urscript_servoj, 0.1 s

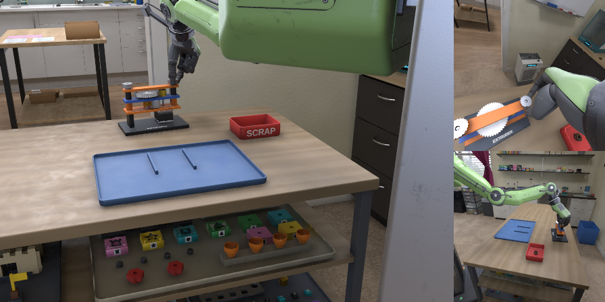R joints 45 30 56 -78 67, 642 -500 985, 22 16 -96, 20 -97 -11, 9, tips 11 30 123, 16 64 124, 7 44 64, -10 41 56. Torso joints 785. Base. Camera -136 445 1245, 51 -78 -36, -84 -54 -1
servoj([0.7833, 0.5231, 0.9729, -1.3653, 1.1638])
rq_move(232)
set_thumb([0.011, 0.030, 0.123])
set_index([0.016, 0.064, 0.124])
set_middle([0.007, 0.044, 0.064])
set_ring([-0.010, 0.041, 0.056])
set_torso([0.785])
set_base([0.000, 0.000, 0.0000])

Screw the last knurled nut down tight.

servoj([0.6605, 0.5371, 1.1290, -1.3262, 1.4753])
rq_move(255)
set_thumb([0.017, 0.040, 0.121])
set_index([0.016, 0.057, 0.123])
set_middle([0.007, 0.045, 0.063])
set_ring([-0.010, 0.042, 0.056])
